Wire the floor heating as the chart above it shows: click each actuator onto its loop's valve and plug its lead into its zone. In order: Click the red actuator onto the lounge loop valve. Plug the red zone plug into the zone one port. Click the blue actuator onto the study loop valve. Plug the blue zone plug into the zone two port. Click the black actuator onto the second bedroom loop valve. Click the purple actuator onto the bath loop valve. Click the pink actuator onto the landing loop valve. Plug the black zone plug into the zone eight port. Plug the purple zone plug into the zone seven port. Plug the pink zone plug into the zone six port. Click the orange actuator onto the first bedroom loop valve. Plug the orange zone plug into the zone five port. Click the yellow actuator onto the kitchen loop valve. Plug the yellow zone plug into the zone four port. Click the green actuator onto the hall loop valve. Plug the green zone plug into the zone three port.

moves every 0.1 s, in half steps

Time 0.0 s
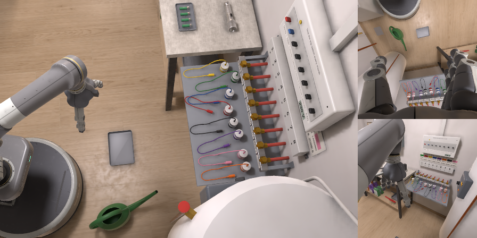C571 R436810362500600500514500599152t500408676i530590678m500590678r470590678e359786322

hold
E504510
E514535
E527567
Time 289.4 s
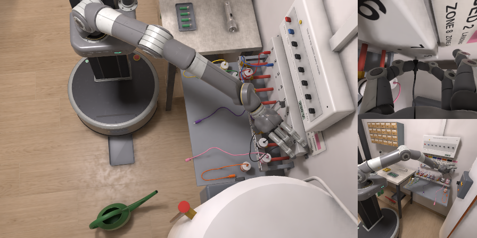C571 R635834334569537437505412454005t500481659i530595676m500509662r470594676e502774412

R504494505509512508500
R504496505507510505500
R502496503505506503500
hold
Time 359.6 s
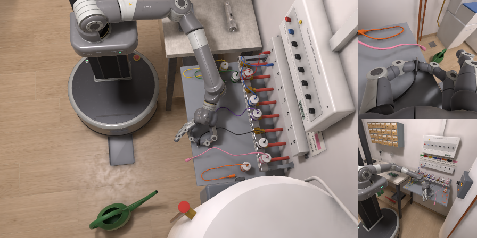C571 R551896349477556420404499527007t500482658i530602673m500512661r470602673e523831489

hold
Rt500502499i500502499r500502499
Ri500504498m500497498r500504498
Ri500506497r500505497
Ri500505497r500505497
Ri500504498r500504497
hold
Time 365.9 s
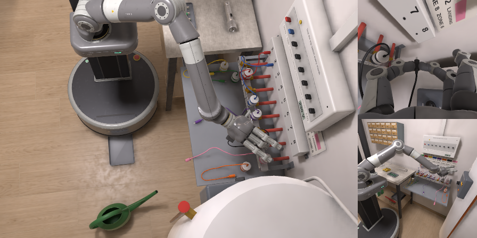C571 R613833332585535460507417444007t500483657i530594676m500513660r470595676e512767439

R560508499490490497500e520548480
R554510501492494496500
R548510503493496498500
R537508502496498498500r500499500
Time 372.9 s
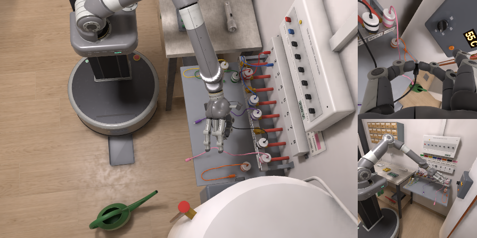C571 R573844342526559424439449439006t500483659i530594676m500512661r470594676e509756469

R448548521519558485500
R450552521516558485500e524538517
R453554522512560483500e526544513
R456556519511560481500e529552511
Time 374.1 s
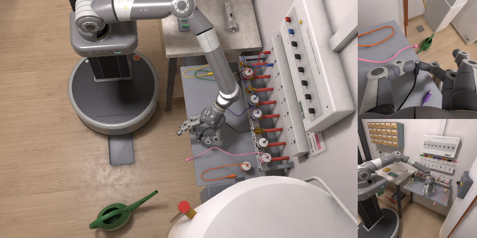C571 R551885351459573446413488549006t500483659i530594676m500512661r470594676e526795465

R501552494499530496500
R499542498500520497500
R499534498500508497500
R500528500499502498500m500489494
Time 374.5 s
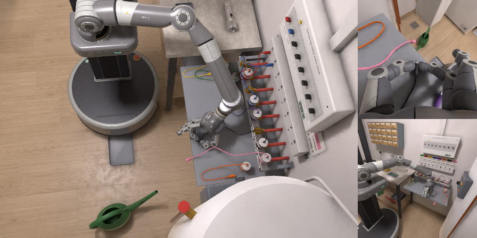C571 R551894350454574451420490559006t500483659i530594676m500512661r470594676e528805458

R500522500t500506497m500492496
R500512500t500505497i500502499m500494497r500502499
Ri500505498r500505498
R500502500502500499500i500505498r500506498
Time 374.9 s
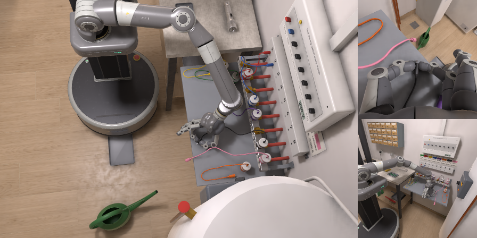C571 R551896350454574451420490559006t500483659i530597675m500512661r470597675e528808457

Ri500505498r500505498
Rm500493496
Rt500506497i500499500m500491496r500499500
Rt500504498m500494497
Rt500501499i500499500m500499499r500499500
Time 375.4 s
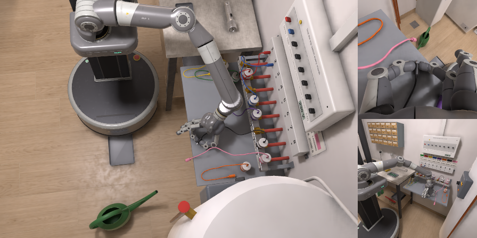C571 R551896350454574451420490560006t500483659i530598674m500512661r470599674e528807457

Rt500499500i500501500m500501500r500501500
Rt500497500m500503500
Rt500496500m500504500
Rt500494500i500503498m500507500r500503498
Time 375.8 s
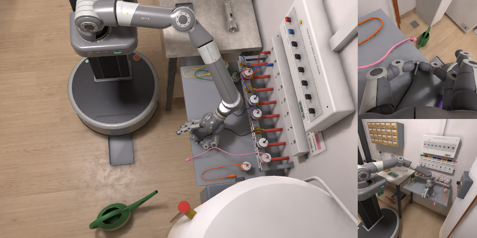C571 R551897350454574451420490559012t500480659i530600674m500515661r470601674e528807457

Rt500490500i500514492m500511499r500513492
Rt500492499i500516490r500516490
Rt500496499i500516489r500516489
Ri500512491m500502500r500512491
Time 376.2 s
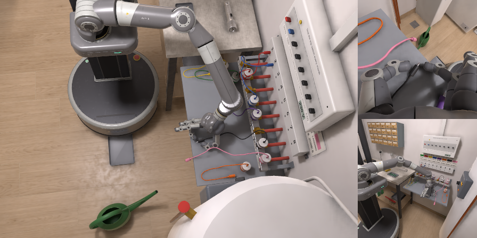C571 R551897350454574451420490559029t500473658i530617663m500525660r470618663e528807457

Ri500509493r500508493
Rr500505496
Ri500502498
Rr500504496
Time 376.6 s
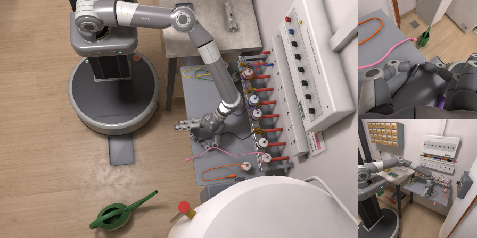C571 R551897350454574451420490559029t500473658i530623658m500525660r470623659e528807457

Ri500501499r500503497
Ri500503497
Rr500504497
hold
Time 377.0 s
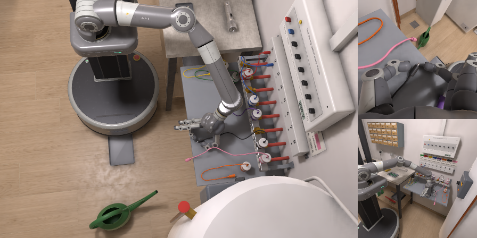C571 R551897350454574451420490559029t500473658i530622659m500525660r470624658e528807457

R500498503500502500500r500502498
R502492509500504500500
R507490512500508500500
R512496516502512499500
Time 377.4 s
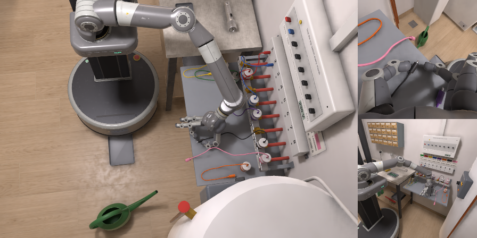C571 R552895353452574453423490563029t500473658i530622659m500525660r470625657e528807457

R513506513502512499500
R511512507502510499500
R507514505
hold
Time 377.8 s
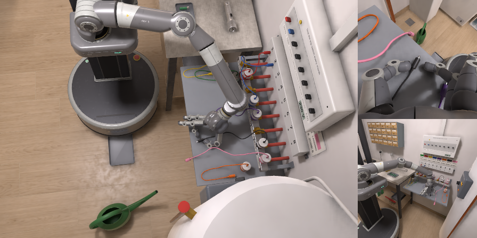C571 R554897354450575457427490567029t500473657i530622659m500525660r470625657e527810453

hold
hold
R500502500
R500500497
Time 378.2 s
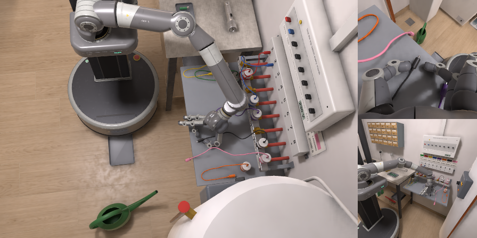C571 R554897354450575457427490567029t500473657i530622659m500525660r470625657e527810453

R501502494t500499501
R498504494
R498504497t500499502
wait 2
R495500497t500498502
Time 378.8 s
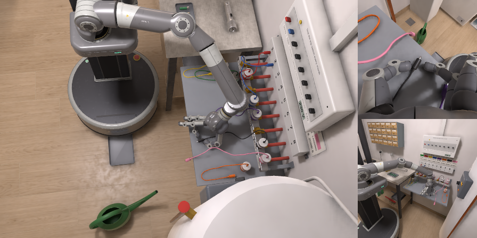C571 R555897353451575456426491567028t500474657i530622659m500525660r470625657e527811453

R492496493
R492500493
R495504497
Rt500499500
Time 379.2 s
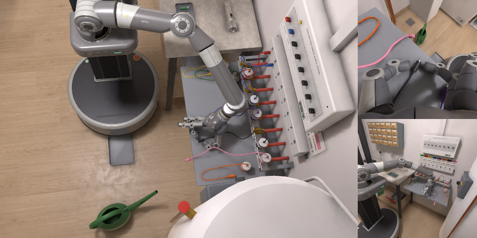C571 R553897352450575457427490567029t500473659i530622659m500525660r470625657e527810452

hold
Rt500499500
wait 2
R502500503
R504496505
R505500503
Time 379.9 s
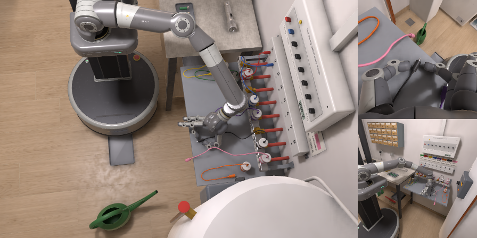C571 R554897353450575457427490567030t500472658i530622659m500525660r470625657e527810452

R504504502t500501500
R501506502
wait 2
Rt500505500i500503498m500495500
hold
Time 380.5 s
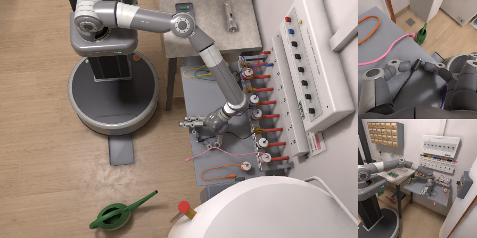C571 R554897353450575457427491567027t500474658i530623659m500524660r470625657e527811452

Rm500495500
Rt500503500m500495500
Rm500495500
Rt500503500m500495500
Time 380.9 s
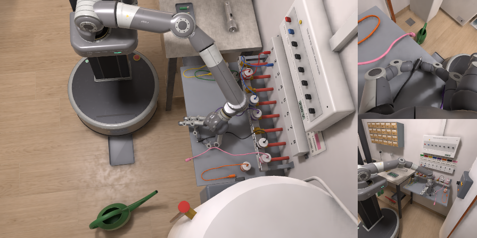C571 R554897353450575457427490567017t500478658i530624657m500518660r470625657e527811452

Rt500503500m500495500
Rt500504500m500499500
Rt500504500m500501500
Rt500499500m500499499
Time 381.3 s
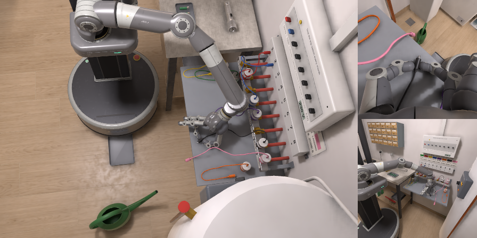C571 R554897353450575457427490567011t500481658i530625657m500515661r470625657e527811452

Rt500500499i500498502m500495498r500497502
Rt500501498i500493506m500492496r500493506
Rt500503498i500493506m500492496r500493506
Rt500502499i500492506m500495498r500492506
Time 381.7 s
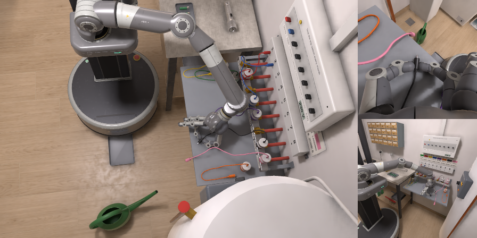C571 R554897353450575457427490567008t500481656i530619661m500512659r470620661e527811452

Rt500503500i500492506r500492506
Ri500492506m500495498r500492506
Rt500504499i500492505m500494498r500492505
Ri500492505m500494497r500492505
